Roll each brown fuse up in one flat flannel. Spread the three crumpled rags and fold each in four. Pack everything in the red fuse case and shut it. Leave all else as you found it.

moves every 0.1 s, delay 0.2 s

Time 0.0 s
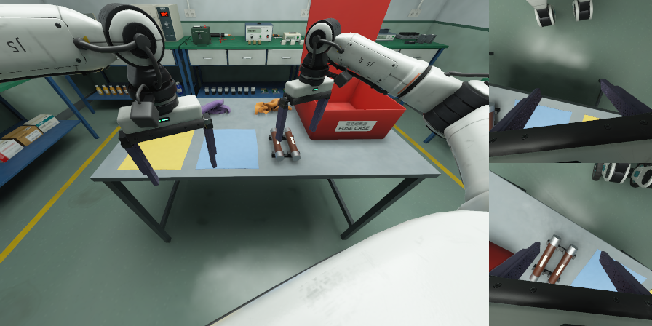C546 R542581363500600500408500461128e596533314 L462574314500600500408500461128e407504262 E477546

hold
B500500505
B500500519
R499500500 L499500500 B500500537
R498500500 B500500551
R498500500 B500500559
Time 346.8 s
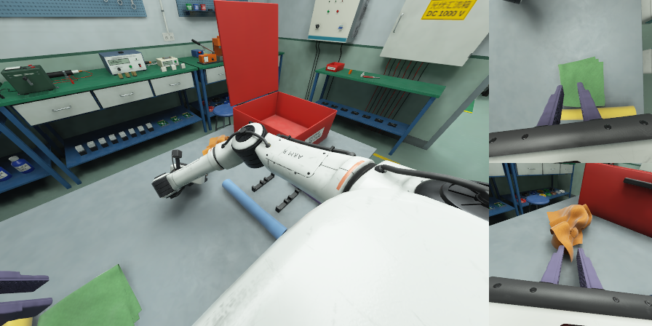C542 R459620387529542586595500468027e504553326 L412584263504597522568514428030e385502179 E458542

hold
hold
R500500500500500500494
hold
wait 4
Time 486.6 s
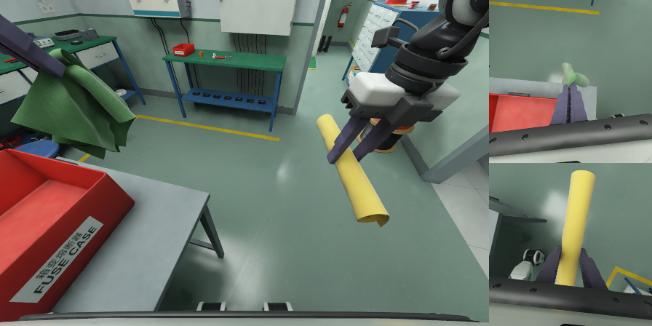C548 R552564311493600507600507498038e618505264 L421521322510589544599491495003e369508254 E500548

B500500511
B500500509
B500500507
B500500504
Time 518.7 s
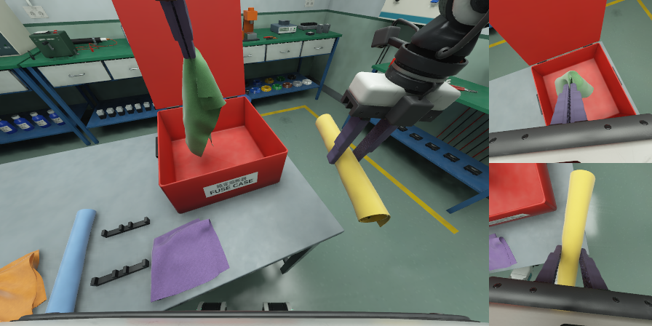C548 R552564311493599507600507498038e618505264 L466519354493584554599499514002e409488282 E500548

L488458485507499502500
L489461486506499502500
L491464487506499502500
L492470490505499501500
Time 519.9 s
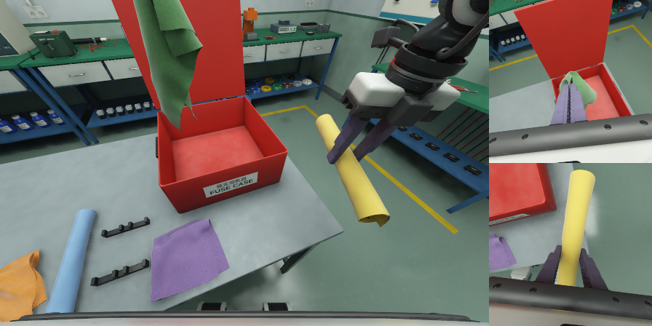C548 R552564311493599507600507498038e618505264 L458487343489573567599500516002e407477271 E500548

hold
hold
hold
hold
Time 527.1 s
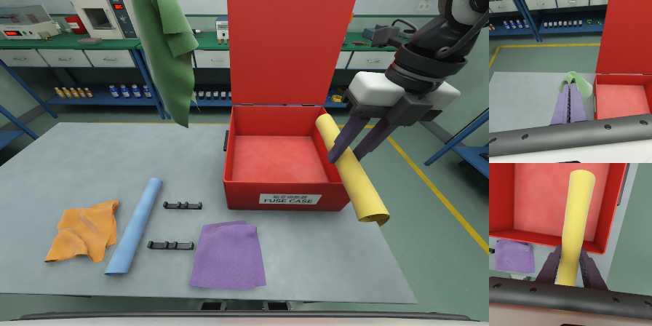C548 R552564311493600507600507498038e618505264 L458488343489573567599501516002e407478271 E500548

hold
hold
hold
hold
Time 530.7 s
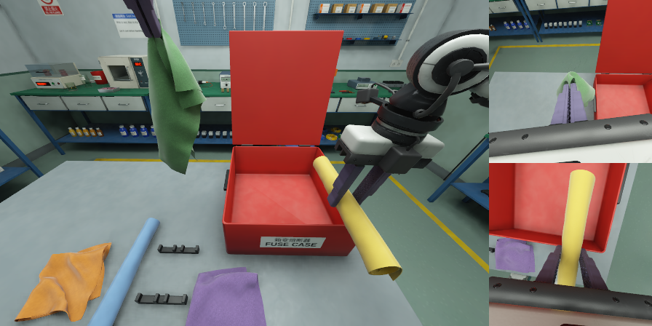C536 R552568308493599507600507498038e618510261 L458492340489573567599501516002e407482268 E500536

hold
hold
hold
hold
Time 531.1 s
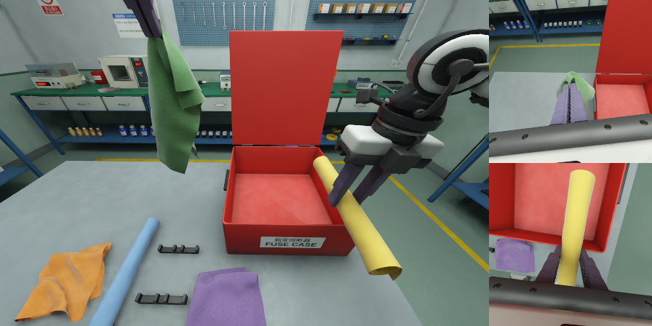C536 R552568308493599507600507498038e618510261 L458492340489573567599501516002e407482268 E500536

hold
hold
hold
hold
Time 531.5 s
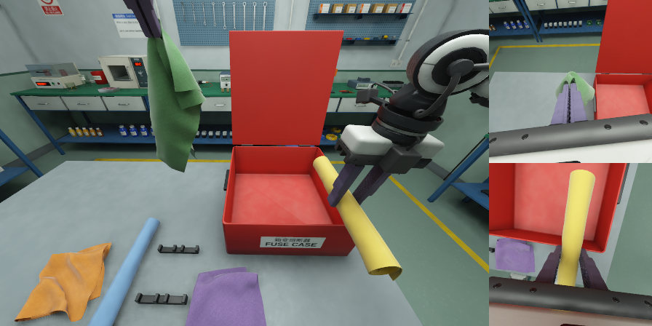C536 R552568308493599507600507498038e618510261 L458492340489573567599501516002e407482268 E500536

hold
hold
hold
hold
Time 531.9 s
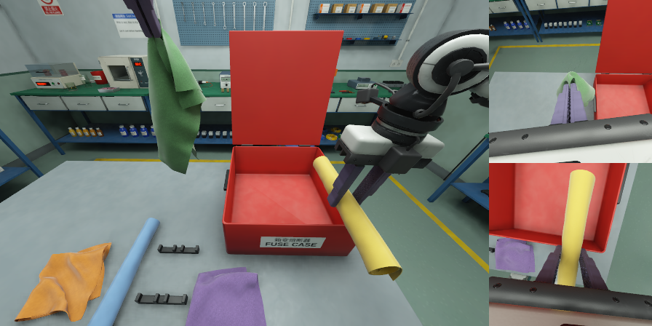C536 R552568308493599507600507498038e618510261 L458492340489573567599501516002e407482268 E500536

hold
hold
hold
hold
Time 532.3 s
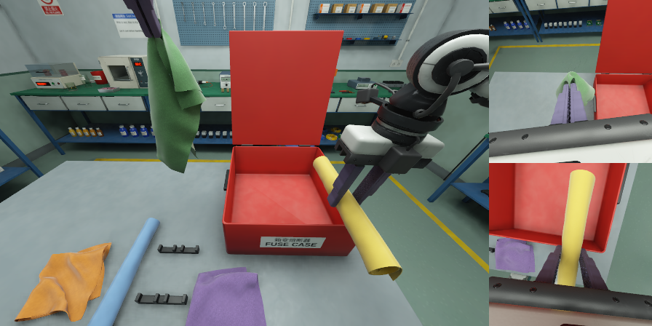C536 R552568308493599507600507498038e618510261 L458492340489573567599501516002e407482268 E500536

hold
hold
hold
hold
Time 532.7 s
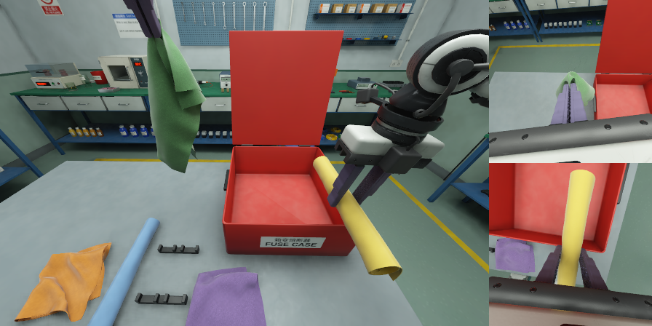C536 R552568308493599507600507498038e618510261 L458492340489573567599500516002e407482268 E500536

hold
hold
hold
hold
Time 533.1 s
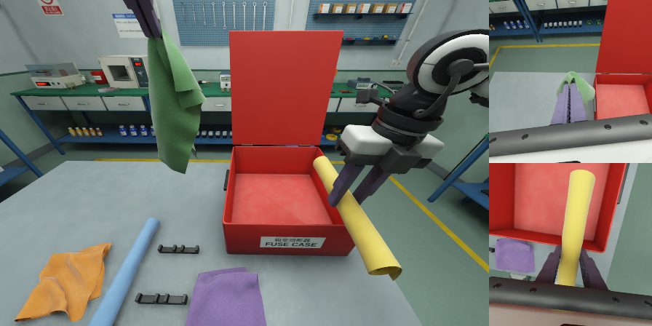C536 R552568308493599507600507498038e618510261 L458492340489573567599501516002e407482268 E500536

hold
hold
hold
R492499509500500501500
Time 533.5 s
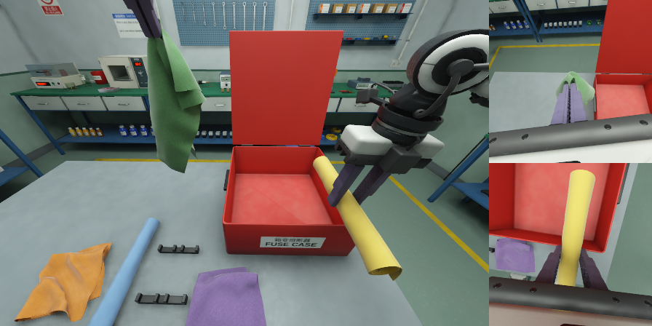C536 R552568308493599507600507498038e618510261 L458492340489573567599501516002e407482268 E500536

R484500518
R479500524500500501500
R478500527500500502500
R476499529500500503500
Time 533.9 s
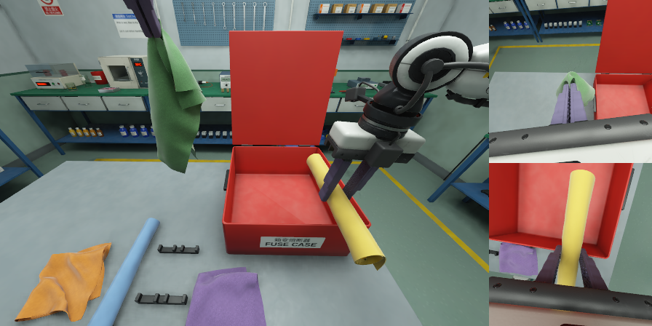C536 R546569315492599507600508498038e613508267 L458492340489573567599501516002e407482268 E500536

R474500530500500503500
R473500531500500503500
R473500531
R473501529501500502500
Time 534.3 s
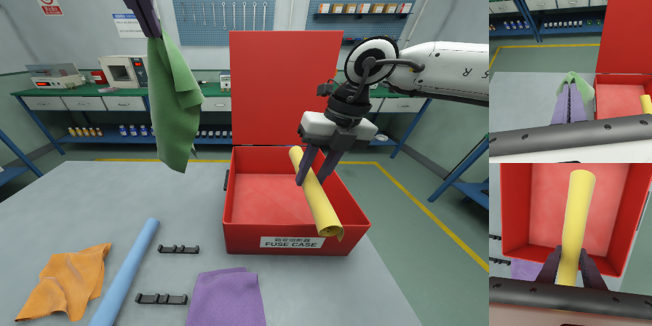C536 R535569328488599505599512498038e602508278 L458492340489573567599501516002e407482268 E500536

R473501527501500503500
R473501524501500503500e474501514
R474503521501500503500e474501513
R474509518
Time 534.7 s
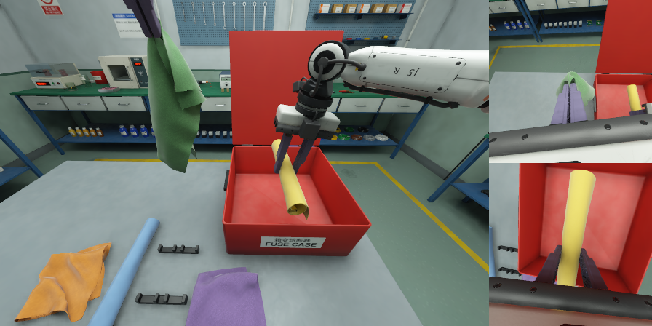C536 R523570340484599505599516498038e589509286 L458492340489573567599501516002e407482268 E500536

R473516516501500503500
R473525515501500503500
R474531513501500503500
R477534510
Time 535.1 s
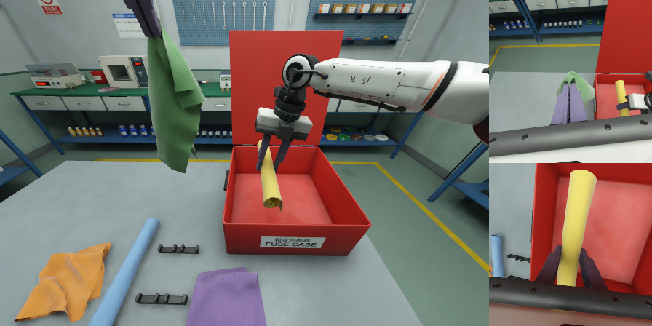C536 R511578348480598505598520498038e579513292 L458492340489573567599501516002e407482268 E500536

R481533507501500502500
R485531503
R488529501
R489528499500500501500
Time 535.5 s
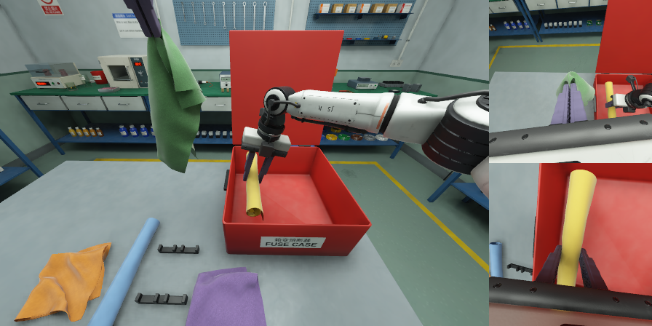C536 R503593351478597506597523498038e572522295 L458492340489573567599501516002e407482268 E500536

R491528500
R493526500
R494524500
R495520500501500501500
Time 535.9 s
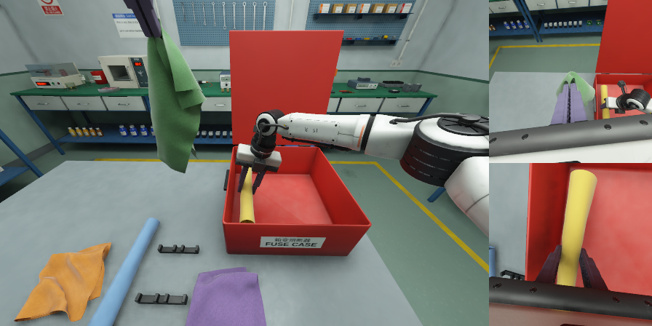C536 R498606351477597505597523498038e569529297 L458492340489573567599501516002e407482268 E500536

R495515500
R498508499
hold
hold
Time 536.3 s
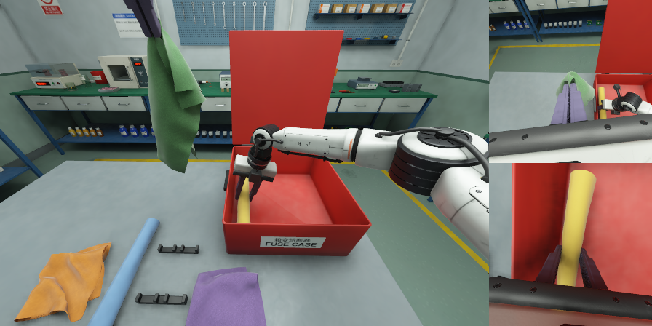C536 R497613351476597506597524498038e568533298 L458492340489573567599501516002e407482268 E500536

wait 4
R500502500
R500506500
R500509500
R500508500
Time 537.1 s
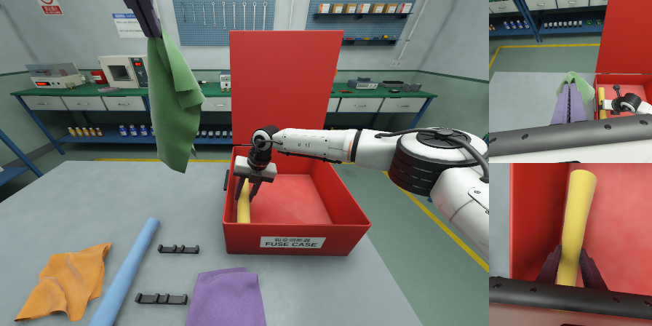C536 R497614351476597506597524498038e567533298 L458492340489573567599500516002e407482268 E500536

R502506500
R504504500
R506503500
R508503499
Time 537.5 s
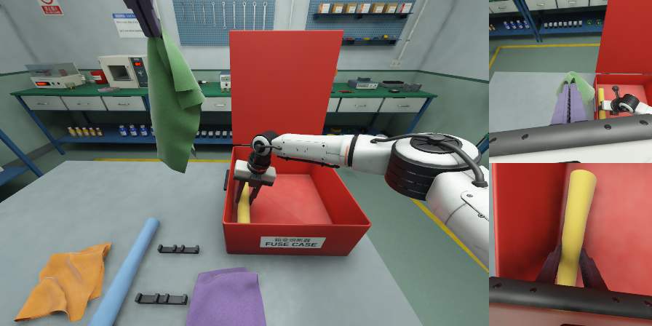C536 R497618351476597506597524498038e568535298 L458492340489573567599500516002e407482268 E500536

R508503499
R507503500
R506503500
R504503500
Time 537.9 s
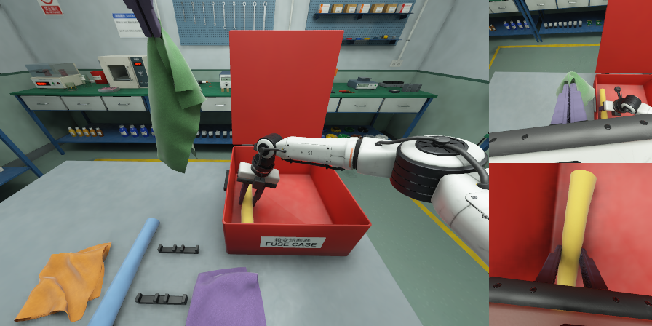C536 R500620351476597506597524499038e570536297 L458492340489573567599500516002e407482268 E500536

R503503500
R503502500
hold
hold
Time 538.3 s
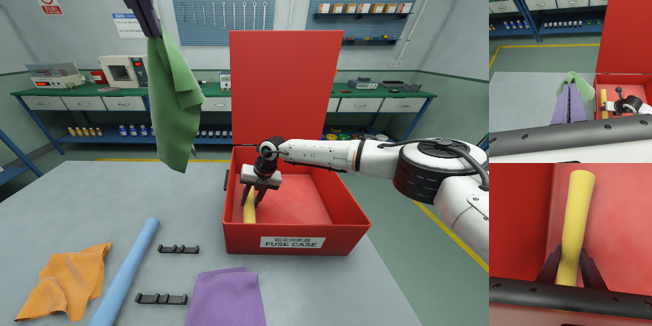C536 R502622351476597506597524498038e572537297 L458492340489573567599500516002e407482268 E500536

R500499500
hold
hold
R500499500
hold
hold
R500499500500500500504
hold
R500501500500500500510
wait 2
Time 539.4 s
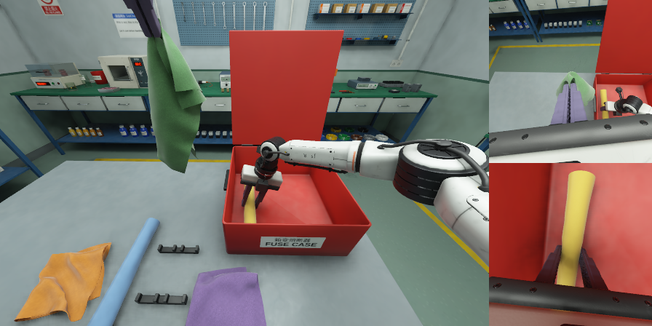C536 R502622351476597506597524498040e571537297 L458492340489573567599500516002e407482268 E500536

hold
R501500500
R501499500
R502496500
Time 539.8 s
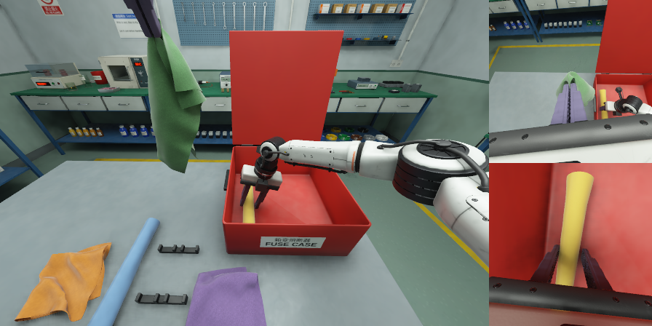C536 R502622351476597506597524498047e571537297 L458492340489573567599500516002e407482268 E500536

R502491500
R502488500
R502486500
R503485499
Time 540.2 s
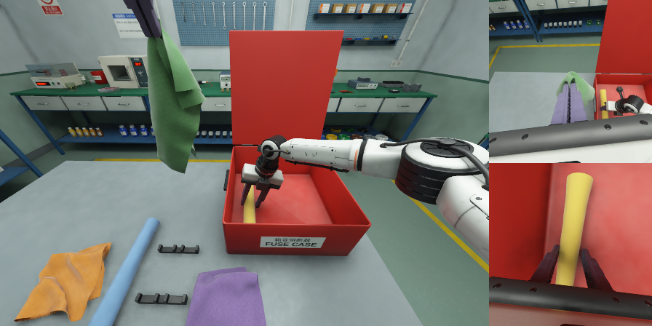C536 R503619351476597506597524498048e573535297 L458492340489573567599500516002e407482268 E500536

R504482499e504488499
R505481500e505487498
R505480500e505489498
R504480500e504490498
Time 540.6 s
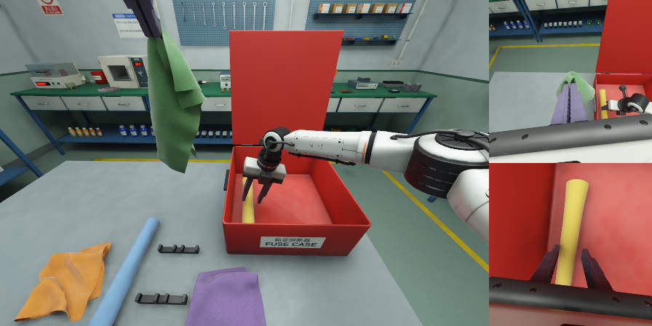C536 R505612351476597506597524498048e575531296 L458492340489573567599500516002e407482268 E500536

R504481500e504491498
R505482500e503489498
R506481500e505490497
R506482499500499501500
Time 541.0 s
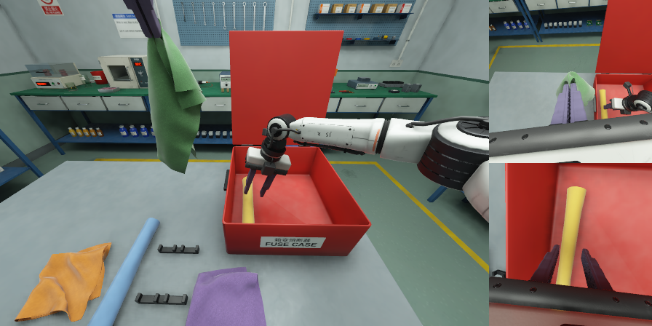C536 R507604351476597506597524498048e577526295 L458492340489573567599500516002e407482268 E500536

R507482498501497501500
R507480497502495502500
R508480496503494503500
R509480495504493504500
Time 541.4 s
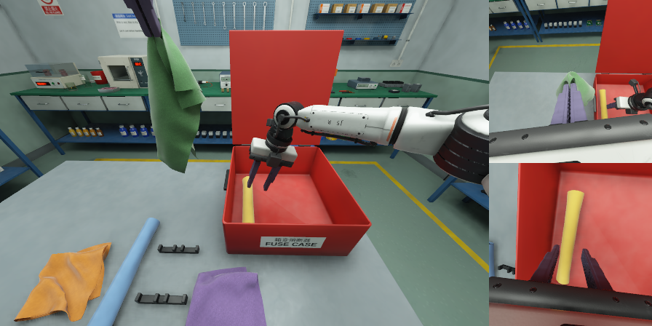C536 R510595350474596507597526502048e581522293 L458492340489573567599501516002e407482268 E500536

R509479494505492504500
R508479494505491505500
R508479493505490505500
R508480493506490505500
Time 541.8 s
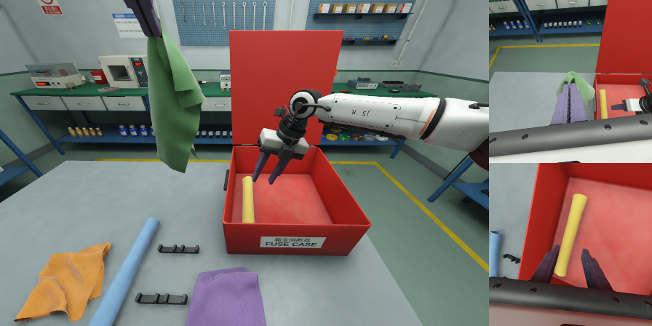C536 R513586348468594510594530514048e591520289 L458492340489573567599500516002e407482268 E500536

R506481493506490505500
R504482493506490505500
R503483494506491505500
R502485494506491505500
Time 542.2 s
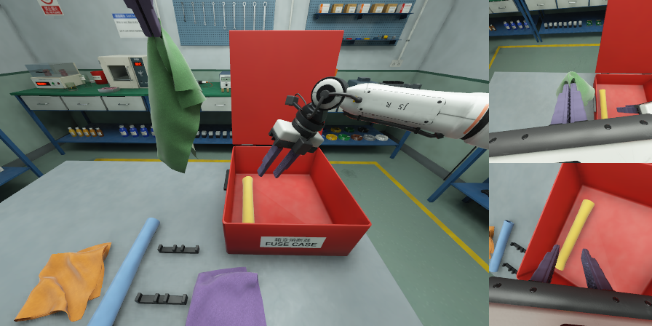C536 R516577345459590513588535532048e600520284 L458492340489573567599500516002e407482268 E500536

R501486493507491506500
R500486493507490507500
R500486493508490507500
R500486492509490508500
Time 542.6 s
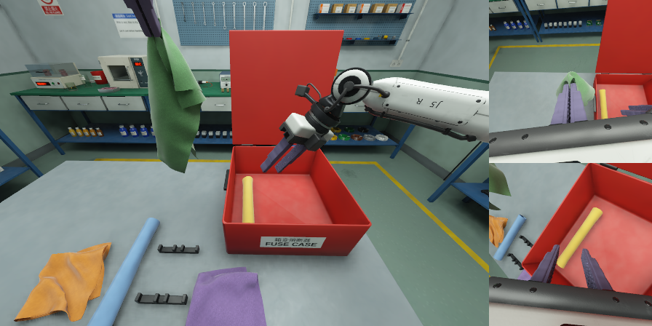C536 R517570342449585516579538548048e606522279 L458492340489573567599500516002e407482268 E500536

R500486492510489509500
R500487492511489509500
R500488492511489509500
R499487491512490509500
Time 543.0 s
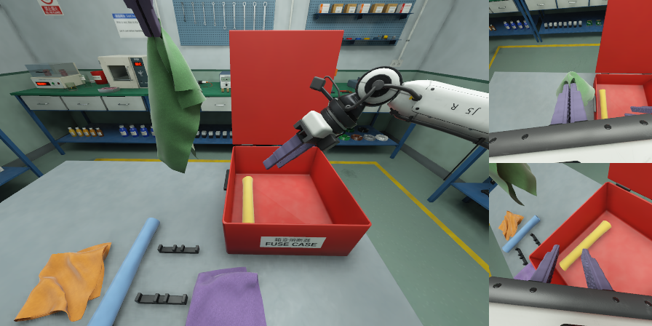C536 R517564339437575519565539565048e614527273 L458492340489573567599500516002e407482268 E500536

R499487491513491509500
R500488491513491510500e514509483
R501489492513491510500e513509483
R500489492513492509500e512513484
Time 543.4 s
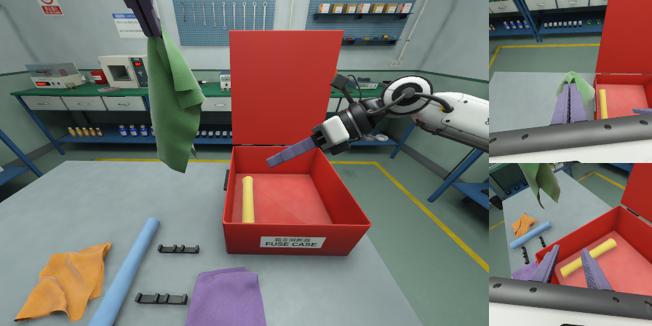C536 R517558335424562522549532581048e620532266 L458492340489573567599500516002e407482268 E500536

R500489492513494508500
R500490492513494508500
R499491493512495508500
R499492494512496508500
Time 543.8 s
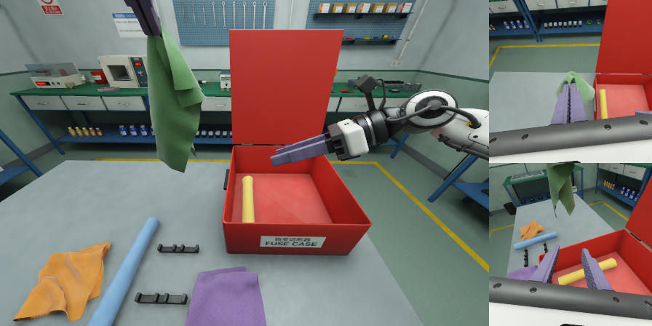C536 R517553331415546524537520591048e625536260 L458491340489573567599500516002e408482268 E500536

R500492494511496507500
R500493494510497506500
R500494495508498505500
R500494497506499504500
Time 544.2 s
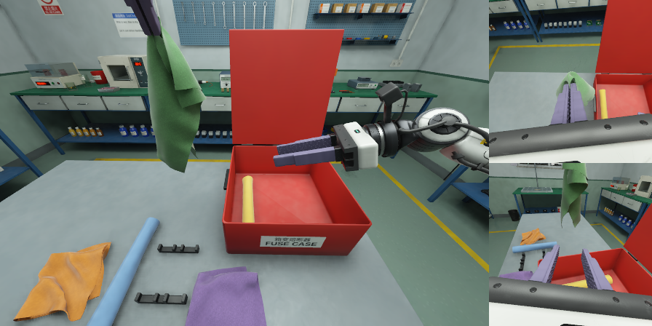C536 R517549328409532526529507595048e627541255 L458491340489573567599500516002e408482268 E500536

R500497498504499502500
hold
hold
hold
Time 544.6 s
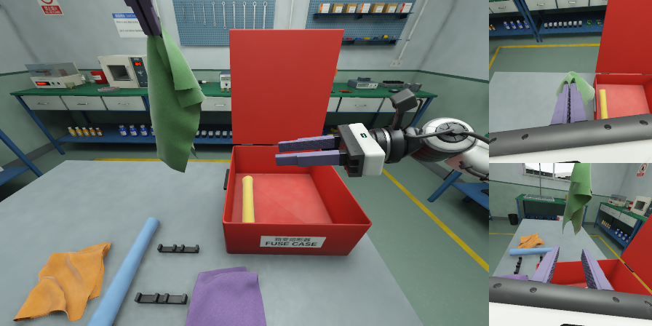C536 R517547327407526527528500596048e628542253 L458491340489573567599500516002e408482268 E500536

R493501501500499502500 L500498500e499496498
R485502502500498503496 L500496500e500494496
R481502503500498504500 L500495500e502495496
R479503503500498505495 L500495500
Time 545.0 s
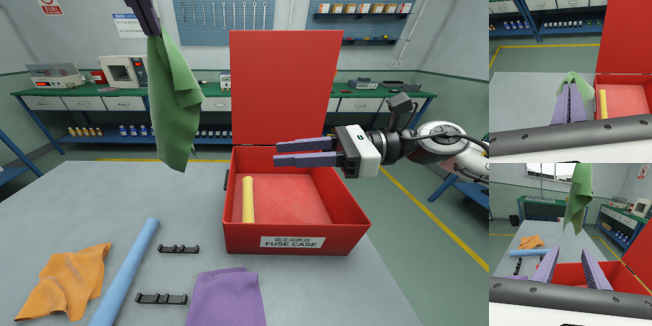C536 R514549328406524525526500597048e627544255 L458491340489573567599501516002e408481267 E500536

R478503504501498505500 L500494500
R476502505501498506500 L500493500
R474503504501498506500 L500492500
R474503504501498506496 L501492500
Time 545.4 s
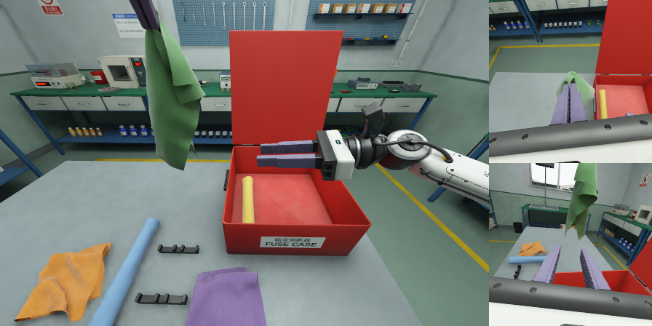C536 R504550329404516522522501597043e622549262 L458489340489573567599500516002e409480267 E500536

R473503504501497506500 L500492500
R472504504501497506500 L500492500
R472504505501498507500 L500492500
R473503505501498507497 L500493500
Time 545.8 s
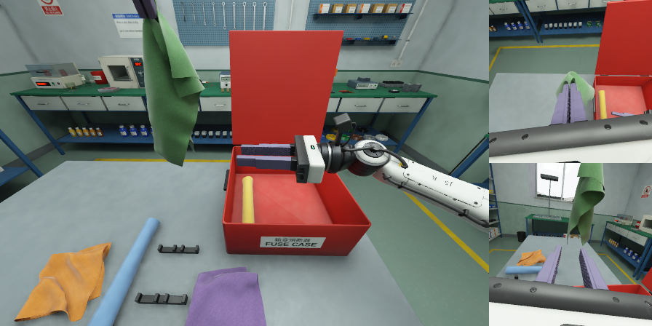C536 R492551331402507518518502598039e614557270 L458485340489573567599500516002e411479266 E500536

R474503504502498506500 L500493500
R474503504502498506500 L500493500
R476503504501498506500 L500493500
R478503503501498505496 L500493500
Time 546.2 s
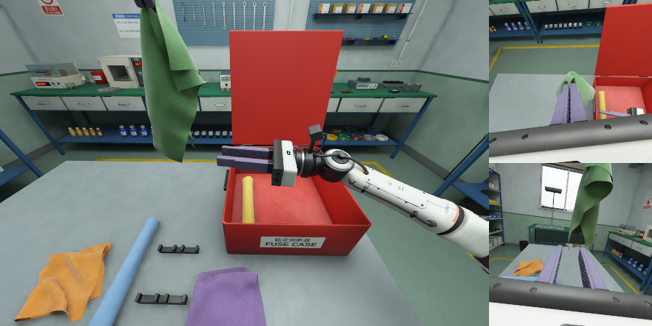C536 R480553333401496514514501599036e603566276 L458482340489573567599500516002e413478266 E500536

R480502503501498505500 L500494500
R481502503501499504500 L500495500
R484502503501499503500 L500495500
R488502502501499503500 L500496500
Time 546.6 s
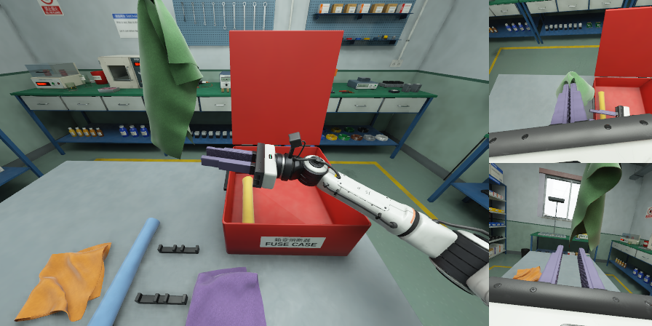C536 R470554335401489511511501599032e593573279 L458479340489573567599500516002e415477265 E500536

R494501501
R498500500
hold
hold
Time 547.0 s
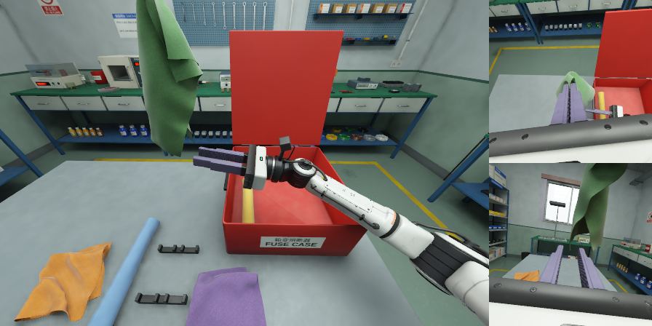C536 R467554335401486510510500600032e589576280 L458478340489573567599501516002e415476265 E500536

hold
Re504493502
Re507485505
Re509480507
Re508479507
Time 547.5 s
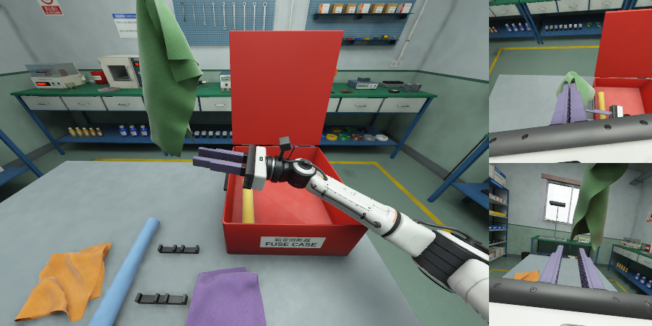C536 R467554335401486510510500600032e591573281 L458479340489573567599501516002e415476265 E500536

Re506480507
Re505481506
Re504480506
Re504479506
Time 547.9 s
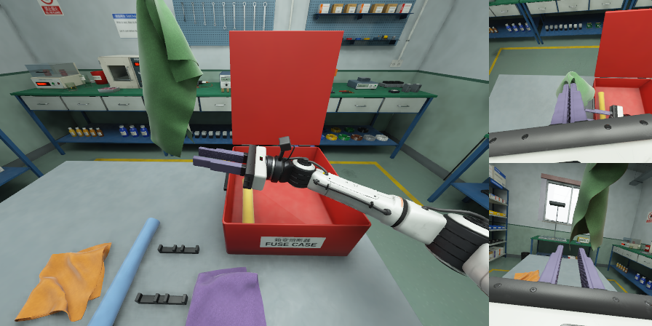C536 R467554335401486510510500600032e594564284 L458479340489573567599500516002e415476265 E500536

Re503479506
Re501479506
Re500478506
Re499477506
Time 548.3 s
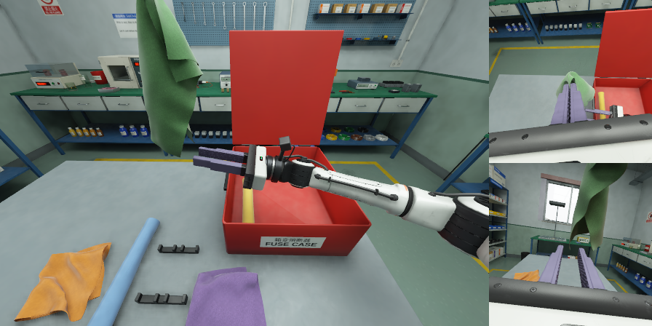C536 R467554335401486510510500599032e595555286 L458478340489573567599501516002e415476265 E500536

Re499476505
Re497478505
hold
hold
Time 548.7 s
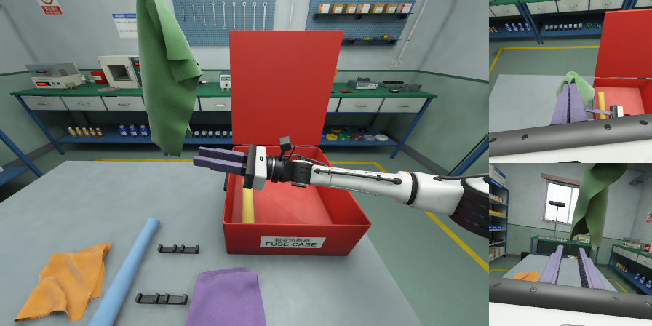C536 R467554335401486510510500599032e595545289 L458478340489573567599501516002e415476265 E500536

hold
R495500501
R490499501
R486498501
